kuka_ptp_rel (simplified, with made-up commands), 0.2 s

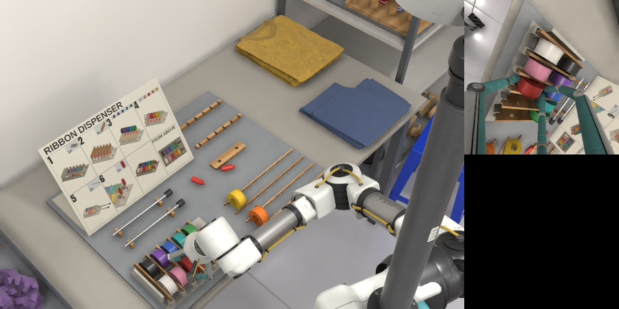R joints 71 1 -95 110 38 -91 86, 492 239 69, 45 18 -88, 81 32 48, 43, tips 0 -60 199, 9 7 200, -10 7 200. Torso joints 328. Base. Camera -334 449 1449, 61 -26 -75, -40 -92 0

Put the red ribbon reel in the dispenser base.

PTP_REL {A1 0.08, A2 0.02, A3 -0.15, A4 -0.04, A5 0.02, A6 0.16, A7 0.10}
GRIP(41.3)
